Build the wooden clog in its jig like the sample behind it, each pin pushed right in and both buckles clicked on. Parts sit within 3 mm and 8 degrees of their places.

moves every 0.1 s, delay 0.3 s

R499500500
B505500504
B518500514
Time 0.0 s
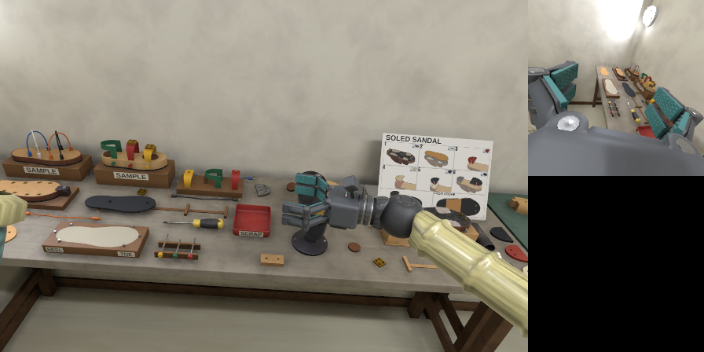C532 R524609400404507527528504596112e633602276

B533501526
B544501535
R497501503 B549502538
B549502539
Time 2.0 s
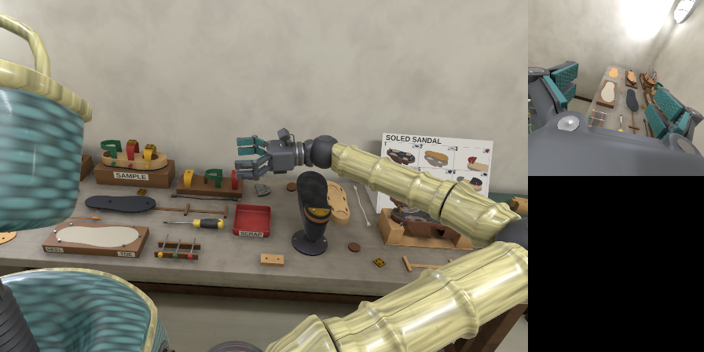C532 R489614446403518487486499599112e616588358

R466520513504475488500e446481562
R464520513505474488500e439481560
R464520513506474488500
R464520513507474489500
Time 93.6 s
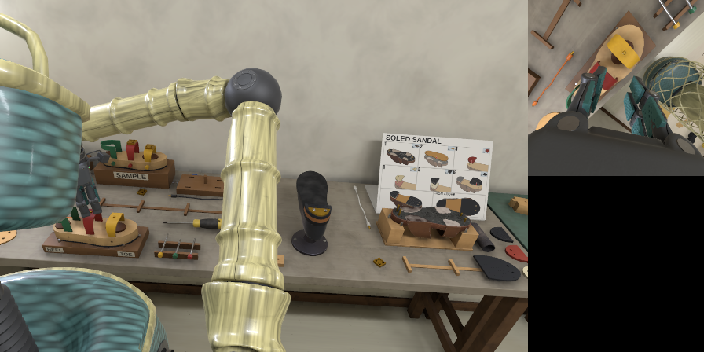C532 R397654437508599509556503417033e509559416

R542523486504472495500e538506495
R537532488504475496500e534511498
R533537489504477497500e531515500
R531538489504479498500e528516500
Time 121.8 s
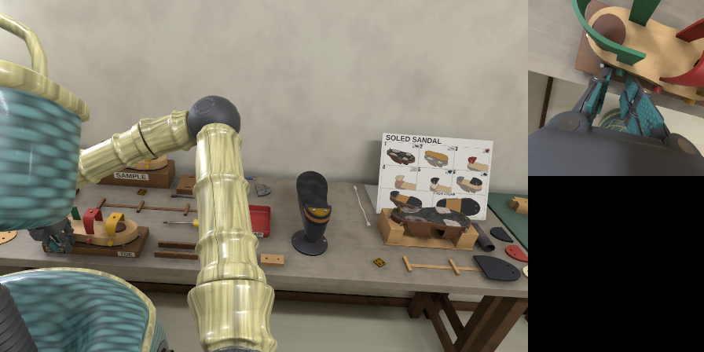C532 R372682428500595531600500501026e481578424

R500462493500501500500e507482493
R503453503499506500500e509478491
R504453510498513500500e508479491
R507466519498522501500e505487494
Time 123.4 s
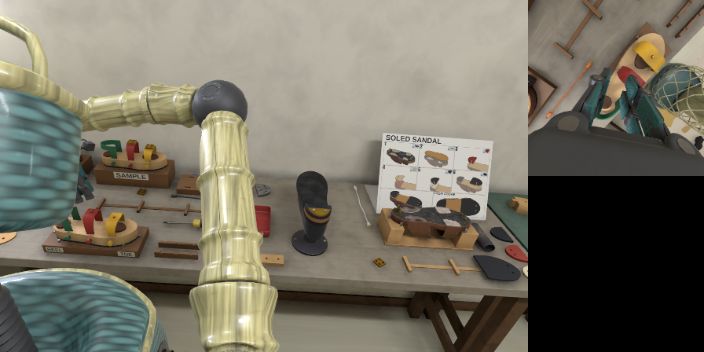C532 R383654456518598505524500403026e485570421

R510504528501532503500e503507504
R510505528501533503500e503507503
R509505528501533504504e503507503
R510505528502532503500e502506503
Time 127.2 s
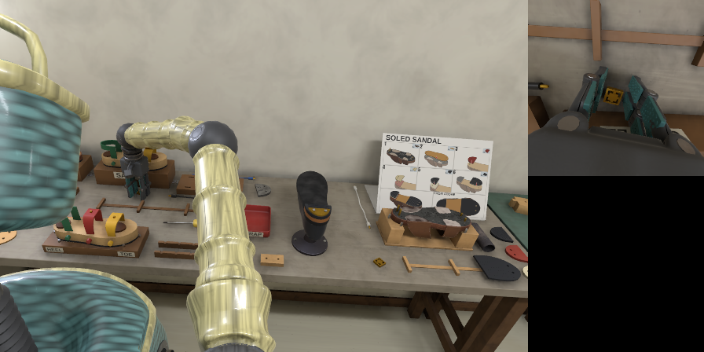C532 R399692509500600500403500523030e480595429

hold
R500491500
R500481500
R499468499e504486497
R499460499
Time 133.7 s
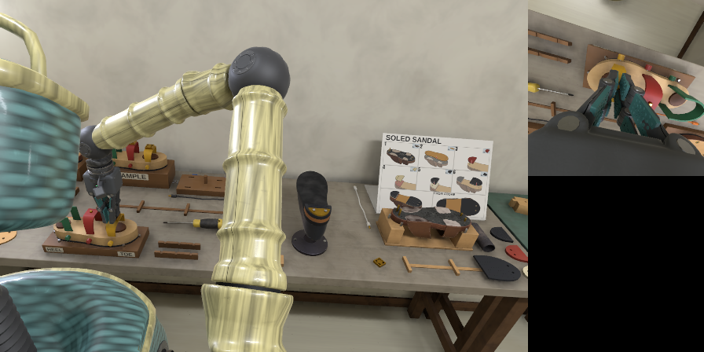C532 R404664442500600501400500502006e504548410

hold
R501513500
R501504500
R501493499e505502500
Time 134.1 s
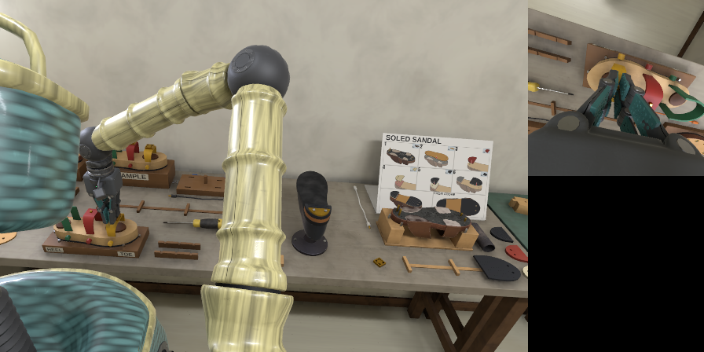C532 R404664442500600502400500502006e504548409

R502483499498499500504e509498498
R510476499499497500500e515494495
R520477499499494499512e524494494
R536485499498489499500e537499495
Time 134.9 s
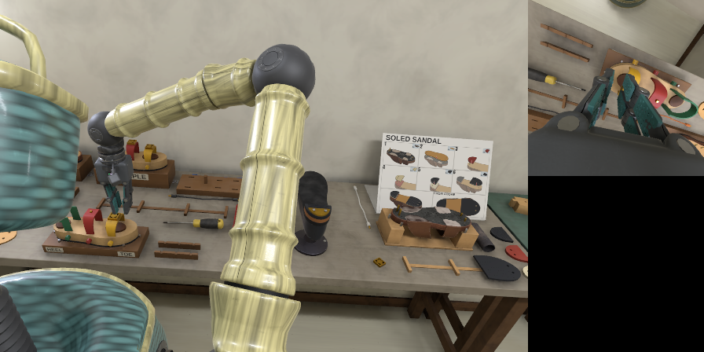C532 R419654442502600498401502485027e522546406

R554493498497484498508e548508487
R555493499497483498500e546509485
R555493498496483498504e545510483
R555493498496483498500e544511482
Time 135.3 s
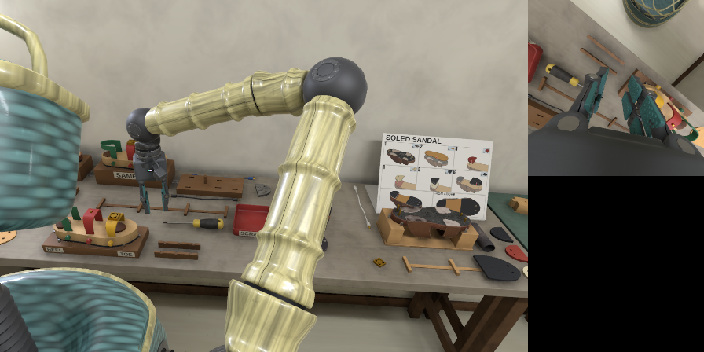C532 R443650441505600494408502461044e545550402

R555494498497483498500e542511480
R555493498497484497500e540511479
R555493498497484497500e538511478
R555493498498483497500e536511476
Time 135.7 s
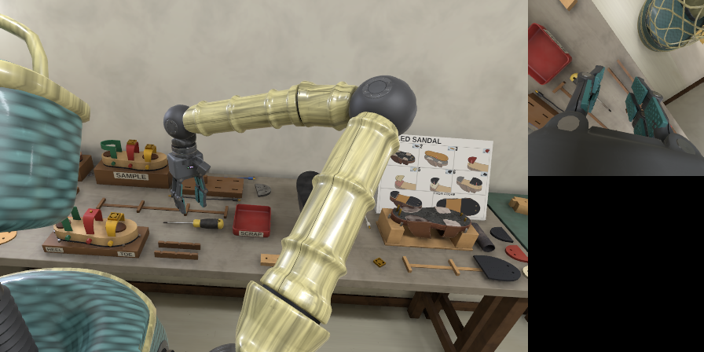C532 R468647442509599490421501438048e565555395

R555493498499483496500e534511475
R555493498499483496500e533512474
R555492499498483496500e532512473
R555492499498484496500e530514473
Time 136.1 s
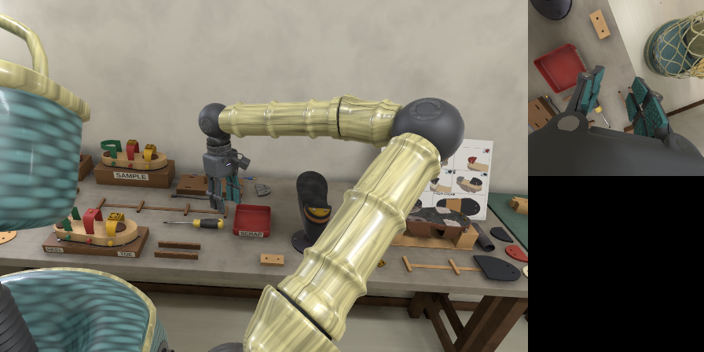C532 R492644442515598491440501420048e583561384

R555493499499484496500e529515472
R554493498499483496500e529516471
R554492498499483495500e527518471
R555492499499483495500e526519470
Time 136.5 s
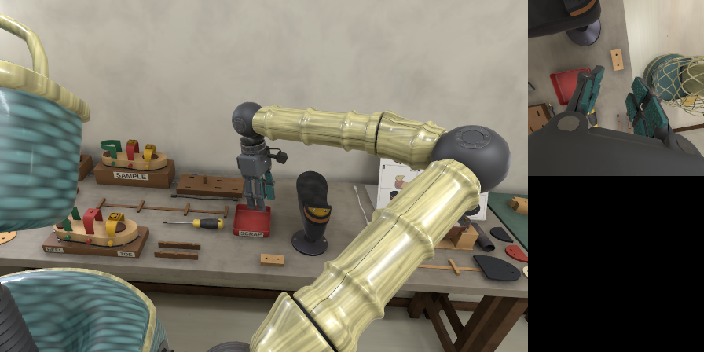C532 R517641442521598493462502408048e598567372

R555493499499484496500e525521470
R555493498499484496500e524523469
R555496498499483495500e523525469
R556499499500483495500e522528469
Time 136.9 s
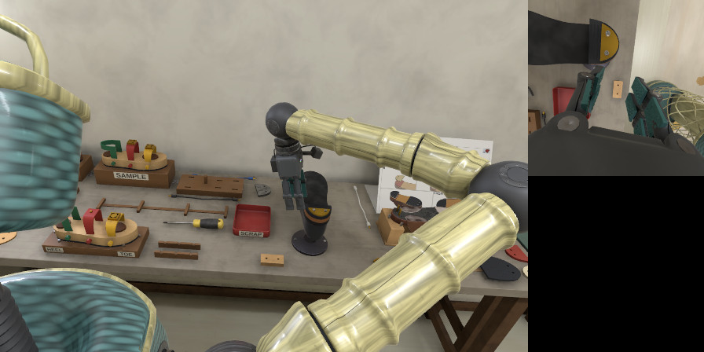C532 R541638442527596498487501401048e611576359

R555502499500483495500e521531469
R554507499500484496500e520536469
R552513499501484496500
R547524499501486496500
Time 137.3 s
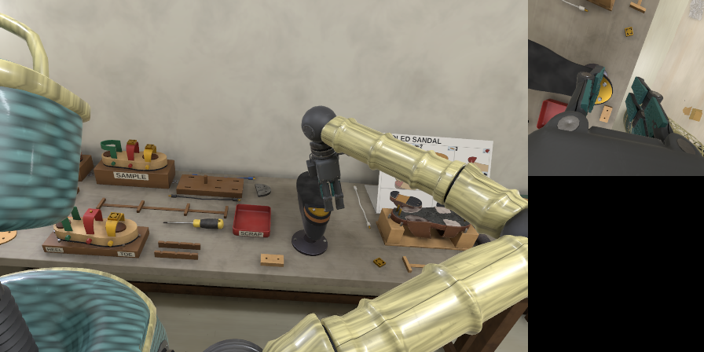C532 R565638442532595505513501401048e622589345

R541534499501488496500
R535541500501489497500
R530545499501490497500
R528546499501491497500
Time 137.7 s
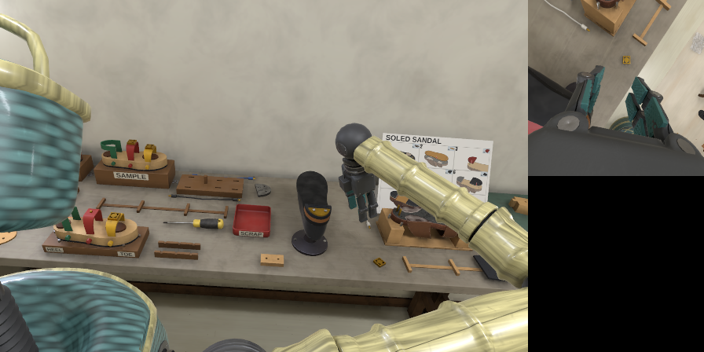C532 R586648443533593513534501406048e629607333

R527546499501492497500
R525542500501493498500
R521537500501493498500
R515526500501495499500
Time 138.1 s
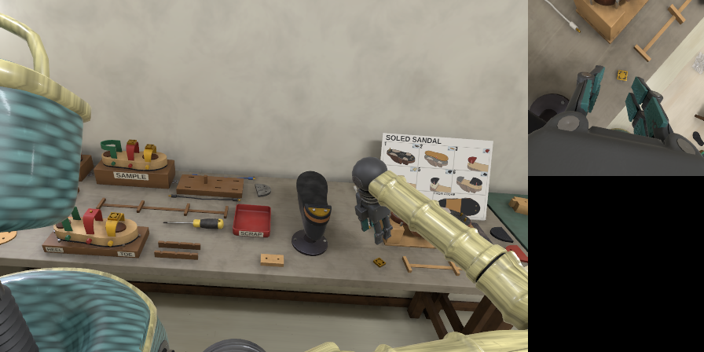C532 R599668443534592518547500412048e632622324

R510517500501497499500
R504507500
hold
hold
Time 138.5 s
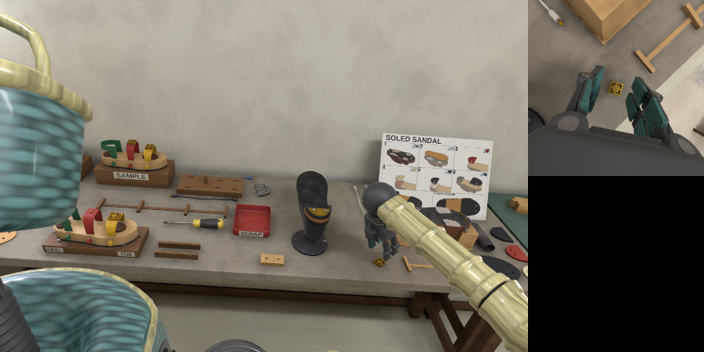C532 R607682443534592522554500416048e633630319

hold
hold
hold
hold
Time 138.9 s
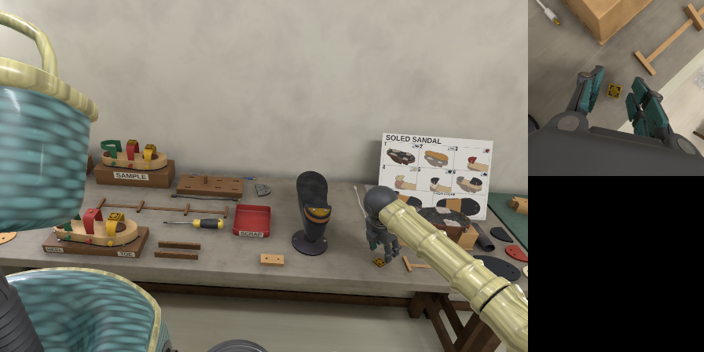C532 R607682443534591522554500416048e633630319

hold
hold
hold
hold
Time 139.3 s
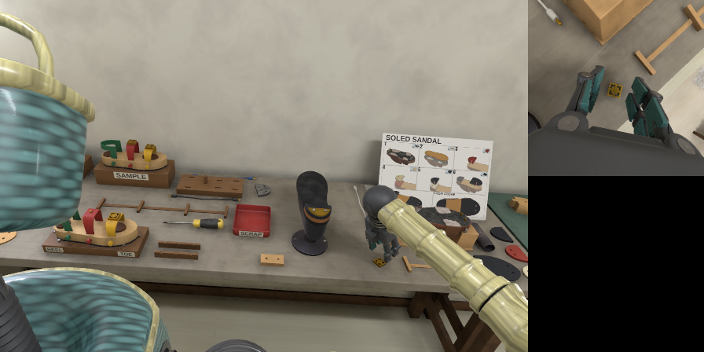C532 R607681443534591522554500416048e633630319

hold
R500500500
R500499500
hold
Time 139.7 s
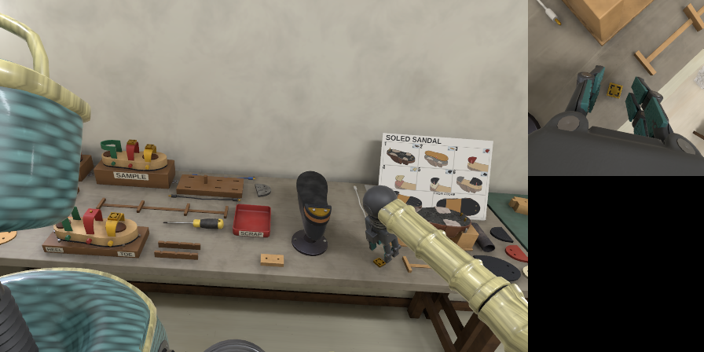C532 R607682443534591522554500416048e633630319

hold
hold
R499504498500499500490
R500510497
R503513498
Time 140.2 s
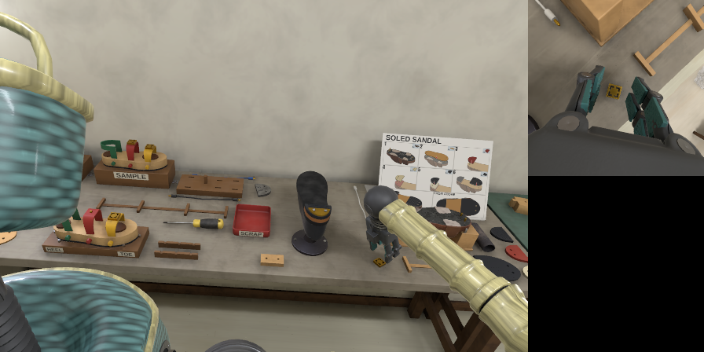C532 R608682443534591522554500416048e633630319

R504514501
R504513502
R503509502
hold
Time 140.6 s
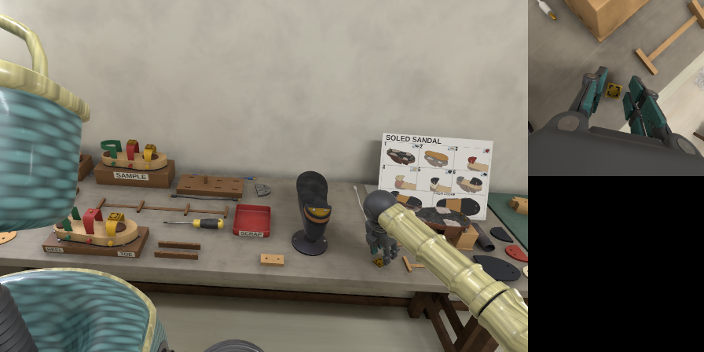C532 R608686443534591523554501416038e633632317

R499500500
R498499500500500500462
hold
R499498500
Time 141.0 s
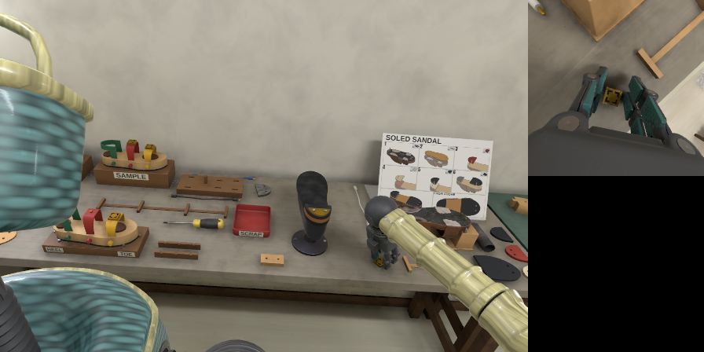C532 R610690443534591522554500416038e633631318

hold
hold
hold
hold
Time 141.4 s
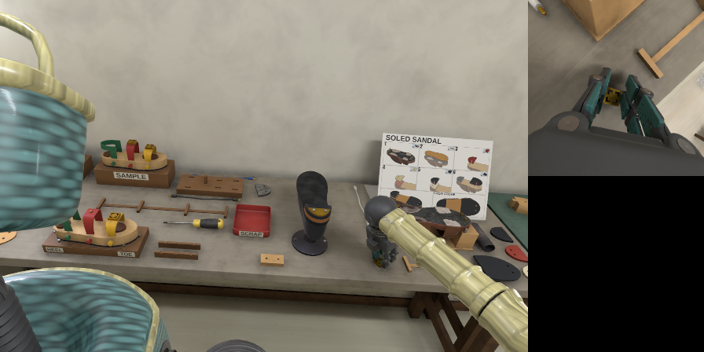C532 R610690443534591522554500416027e633631318

hold
hold
hold
R499499500
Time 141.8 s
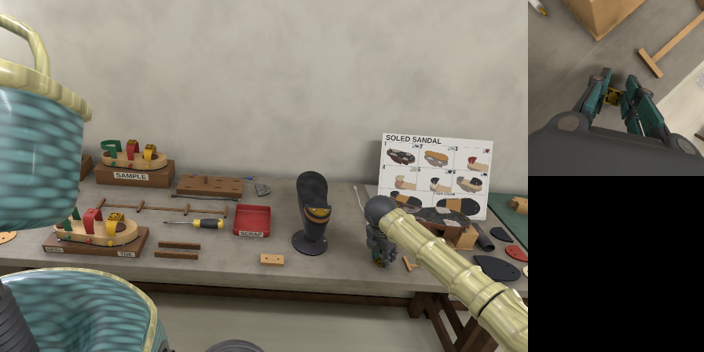C532 R609690443534591522554500416026e633631318

hold
hold
R498490500
R496480500
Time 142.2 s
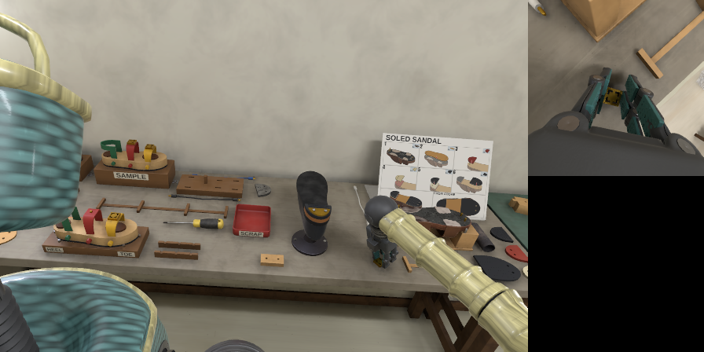C532 R610690443534592522554500416026e633631318

R488470500500498500500
R480463500499497499500
R474456501499497499500
R471454501500497500500
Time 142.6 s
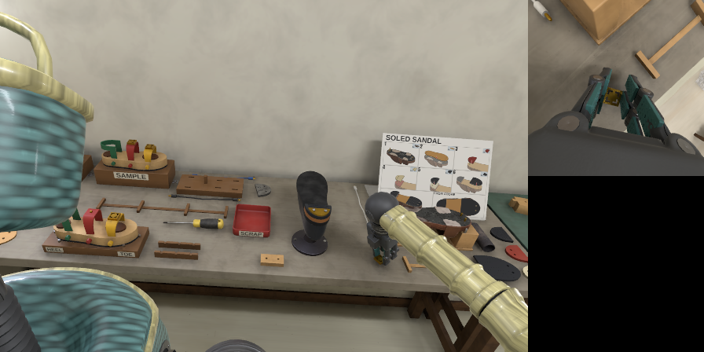C532 R609684443533591523555501416026e633631318

R470453501500497500500
R471454500500497500500
R470455501499496500500
R469456501499496500500
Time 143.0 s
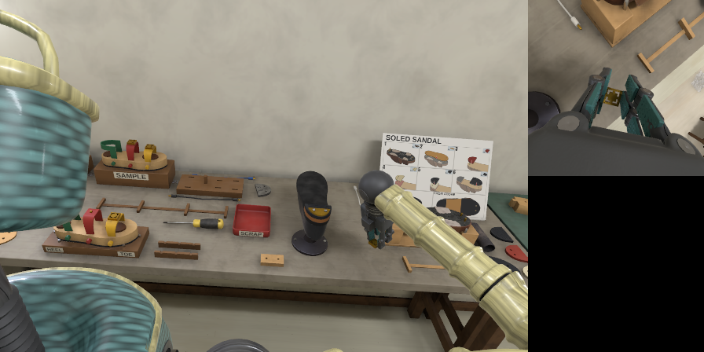C532 R598665443533591524559500419026e632623323

R465461502500496500500
R460468501500495501500
R456479501500494501500
R452487502500493501500
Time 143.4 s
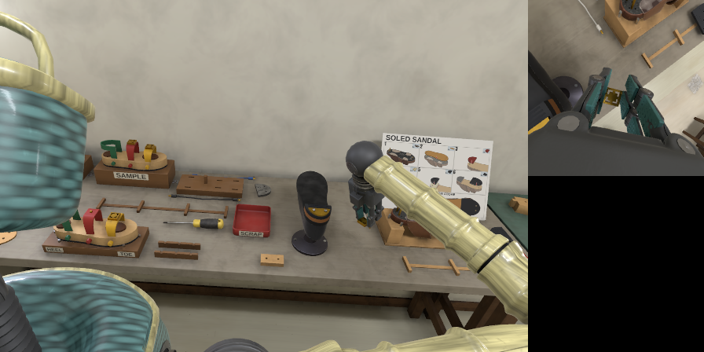C532 R584645443532591526563500423026e630610330

R447492502500493500500e488468523
R445495502500493500500e486469526
R445500502500493501500e485470526
R446503502500493501500e483470527
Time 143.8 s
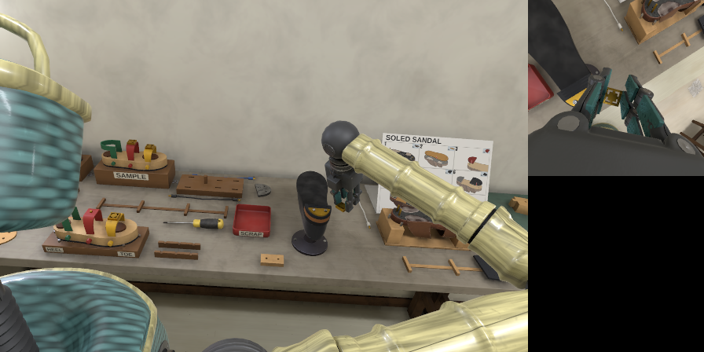C532 R564637443529591529570500429026e625596338

R446505502500493501500e480471529
R446506502500493501500e478473530
R445507501500493501500e476473531
R446507501500493501500e474474532
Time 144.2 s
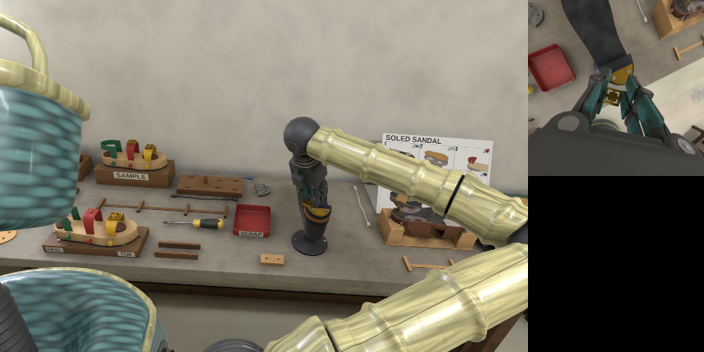C532 R540637443527591531577499436026e617582350

R446507502500493501500e472476533
R446507502500493501500e469478534
R446507502500493501500e467480534
R446507502500493501500e465481534
